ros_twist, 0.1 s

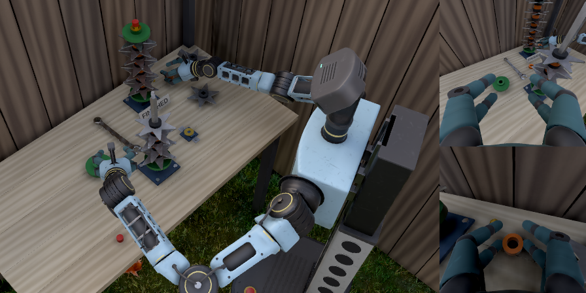R 759 -367 33, 87 1 -50, 1 -100 0, 30, tips 19 -23 131, 19 23 131, -19 24 131, -19 -25 131. L 604 218 260, 54 -68 -50, -78 -62 0, 53, tips 19 35 131, 19 -35 131, -19 -35 131, -19 35 131. Base. Camera 20 885 1429, 22 -57 -79, -90 -43 5

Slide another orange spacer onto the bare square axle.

right_twist: {linear: {x: -0.033, y: 0.030, z: 0.156}, angular: {x: 0.00, y: 0.01, z: 0.05}}
right_gripper: {position: 0.031}
right_thumb: {thumb_x: 0.000, thumb_y: 0.000, thumb_z: 0.000}
right_index: {index_x: 0.000, index_y: 0.000, index_z: 0.000}
right_middle: {middle_x: 0.000, middle_y: 0.000, middle_z: 0.000}
right_ring: {ring_x: 0.000, ring_y: 0.000, ring_z: 0.000}
left_twist: {linear: {x: 0.000, y: 0.000, z: 0.000}, angular: {x: 0.00, y: 0.00, z: 0.00}}
left_gripper: {position: 0.053}
left_thumb: {thumb_x: 0.000, thumb_y: 0.000, thumb_z: 0.000}
left_index: {index_x: 0.000, index_y: 0.000, index_z: 0.000}
left_middle: {middle_x: 0.000, middle_y: 0.000, middle_z: 0.000}
left_ring: {ring_x: 0.000, ring_y: 0.000, ring_z: 0.000}
cmd_vel: {linear: {x: 0.000, y: 0.000}, angular: {z: 0.00}}
